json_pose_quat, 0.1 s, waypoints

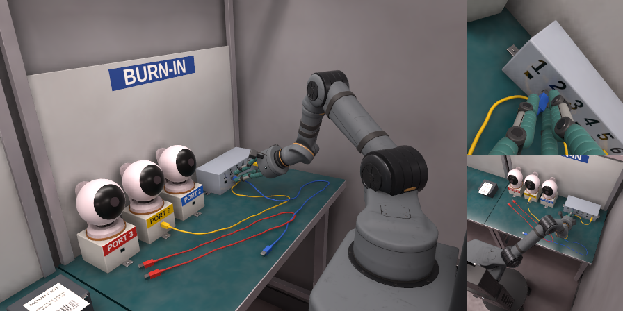R 649 -377 56, 87 -3 -50, 50 1 87, 16. Base. Camera -14 594 593, 54 -76 -36, -83 -56 -5
{"arm": {"position": [0.649, -0.377, 0.056], "rotation": [0.364, 0.614, 0.610, 0.344], "gripper": 0.016}, "base": [0.000, 0.000, 0.000]}

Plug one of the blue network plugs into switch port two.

{"arm": {"position": [0.650, -0.376, 0.056], "rotation": [0.364, 0.614, 0.609, 0.345], "gripper": 0.008}}
